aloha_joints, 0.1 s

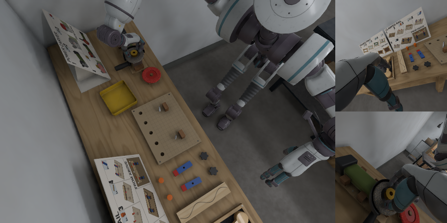R joints 3 133 4 101 -45 93 13, 536 -523 979, -2 -1 -100, -100 4 2, 49, tips 22 23 153, 34 92 155, 9 93 155. L joints 72 74 -4 133 77 -100 42, 550 382 1122, 0 0 -100, -100 0 0, 119, tips 21 14 152, 30 -130 154, 6 -130 154. Torso joints 358. Base. Camera 925 154 1868, -28 -27 -92, -72 69 1
[1.264, 1.287, -0.069, 2.313, 1.350, -1.750, 0.740, 1.00, 0.021, 0.014, 0.152, 0.030, -0.130, 0.154, 0.006, -0.130, 0.154, 0.045, 2.320, 0.068, 1.761, -0.783, 1.628, 0.222, 0.41, 0.022, 0.023, 0.153, 0.034, 0.092, 0.155, 0.009, 0.093, 0.155, 0.358, 0.000, 0.000, 0.000]

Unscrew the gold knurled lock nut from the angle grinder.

[1.263, 1.288, -0.067, 2.314, 1.351, -1.750, 0.740, 1.00, 0.021, 0.014, 0.152, 0.030, -0.130, 0.154, 0.006, -0.130, 0.154, 0.073, 2.270, -0.003, 1.680, -0.537, 1.571, 0.536, 0.41, 0.022, 0.023, 0.154, 0.034, 0.093, 0.155, 0.009, 0.093, 0.155, 0.358, 0.000, 0.000, 0.000]
